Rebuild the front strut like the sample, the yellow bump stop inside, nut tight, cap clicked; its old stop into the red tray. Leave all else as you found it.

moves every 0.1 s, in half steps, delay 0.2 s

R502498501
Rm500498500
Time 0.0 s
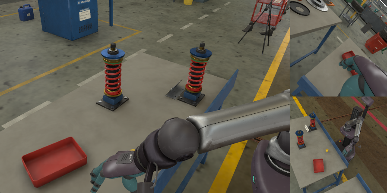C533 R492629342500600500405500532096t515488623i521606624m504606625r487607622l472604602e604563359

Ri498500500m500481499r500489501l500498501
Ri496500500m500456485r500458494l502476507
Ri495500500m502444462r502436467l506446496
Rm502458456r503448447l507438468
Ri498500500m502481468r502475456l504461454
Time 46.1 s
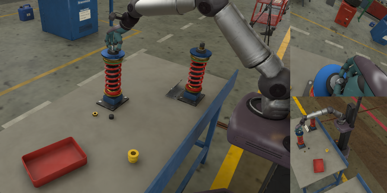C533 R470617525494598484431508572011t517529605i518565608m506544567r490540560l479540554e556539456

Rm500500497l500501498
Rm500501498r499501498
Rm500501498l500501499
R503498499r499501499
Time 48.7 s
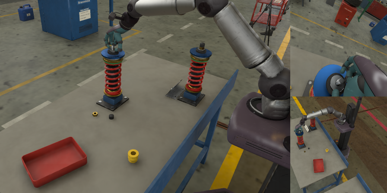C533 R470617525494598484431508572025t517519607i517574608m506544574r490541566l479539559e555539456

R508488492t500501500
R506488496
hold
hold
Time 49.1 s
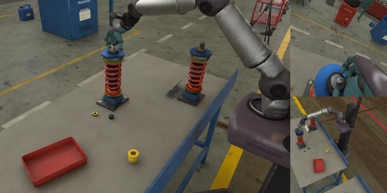C533 R471616524494598484431508572025t516519607i517574608m506544574r490541566l479539559e556538455

hold
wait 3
R503502499
R503506499498498499500
R503508499
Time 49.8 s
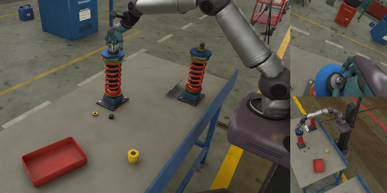C533 R471615524494598484431508572024t516520607i517574608m506544574r490541566l479539559e556538455

R502510501
R502508501
hold
R504504500
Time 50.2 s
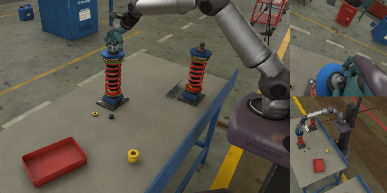C533 R471617524495598483430509571024t516520607i517574608m506544574r490541566l479539559e556539456

hold
Rt501511499i501488500
Rt501511500
Ri501488501
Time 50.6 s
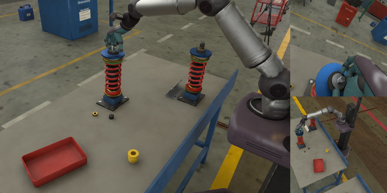C533 R471617524495598483430509571021t517522607i517572607m506544574r490541566l479539559e556539456

Rt500500499i500499499
Rt500501497i501497497m500500499r500500499l500500499
Rt500504496i501495496m500500497r500500497l501500497
hold
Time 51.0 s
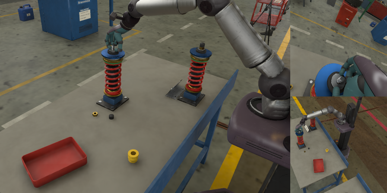C533 R471617524495598483430508571018t517524607i517569608m506544574r490541566l479539559e556539456

Rt500506498i501493498m500500497r500500497l501501497
Rm500500497r500500497l501501497
Ri501492498m500500497
Rm500500497r500500497l500500498
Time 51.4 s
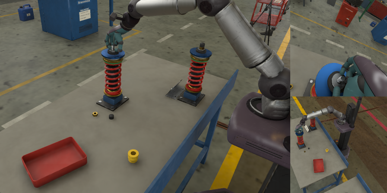C533 R471617524495598483430509571018t517524606i517570607m506544570r490541562l479540555e556539456

Rm500500497r500500497l500500498
hold
Rm500500497r500501497l500501498
R502500501
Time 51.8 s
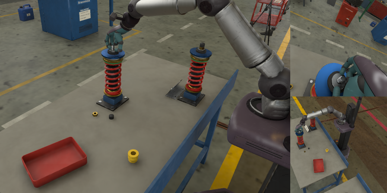C533 R471617524495598483430509571018t517524606i517570607m506544566r491540559l479540553e556539456

R502498501
R502494501m500501498r499501499l500501499
R501490503
R501484503
R502480501
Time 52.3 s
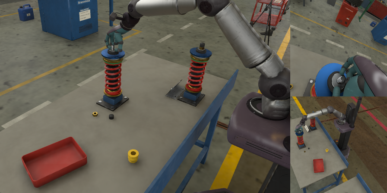C533 R471617524495598483430509571018t517524606i517570608m506544563r490542557l479541551e556539456

R502482501
hold
hold
hold
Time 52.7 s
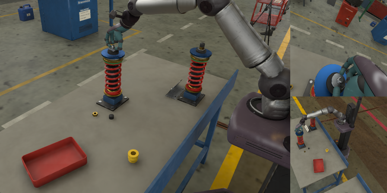C533 R471615524495598483430509571018t517524606i517569608m506545563r490542556l478541551e556538456

hold
R503494499
R503490499
R503482499
R504474500
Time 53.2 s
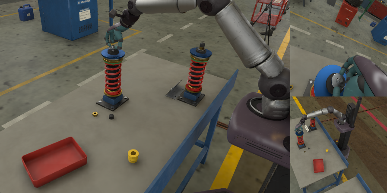C533 R471614524495598483430509571018t517524606i517569608m506545563r490542556l478541551e556538456

R507460499
R512448497
R527448488
R546460478500502500500
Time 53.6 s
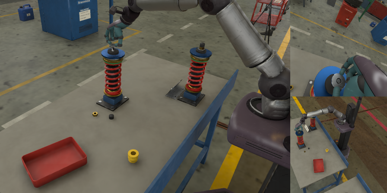C533 R471609524495598483430509571018t517524606i517569608m506545563r490542556l478541551e558537455

R570486463
R592512452
R609538442500502500500
R617554439500502500500
